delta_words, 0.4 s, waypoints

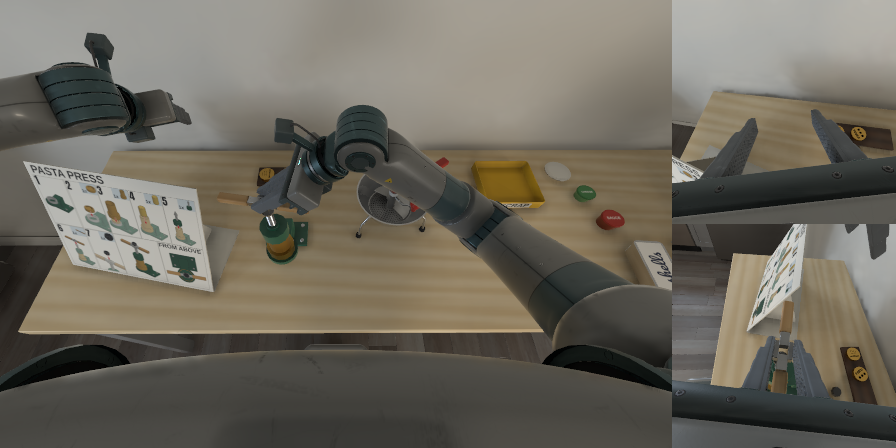R -146 459 319, -70 71 11, 16 0 99, 27. L -369 417 490, -20 71 68, 96 0 29, 82. Base. Head 0 60. Camera 751, 0 87 50, 100 0 0

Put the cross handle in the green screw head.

R right 1 down 3 tipaway 0 close 14 L left 1 down 1 tipaway 0 B500500500 E500500
